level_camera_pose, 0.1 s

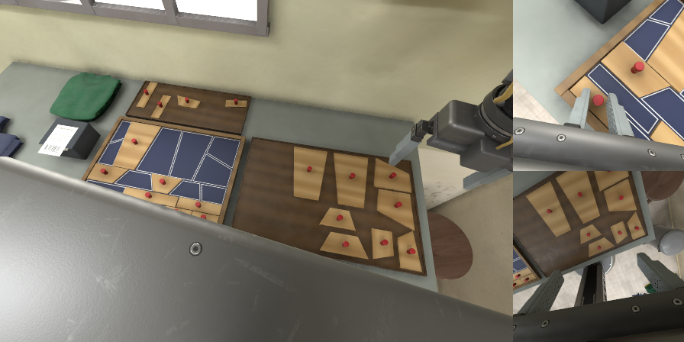R 296 342 180, 0 100 0, 93 0 -37, 110. L -525 662 263, -22 80 55, 93 0 37, 25. Base. Camera 704, 0 89 46, 100 0 0
R574586295500600500593500463110 L369666316478580555593500537025 B500500500

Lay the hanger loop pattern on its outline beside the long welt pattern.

L369661317478581554593500537025
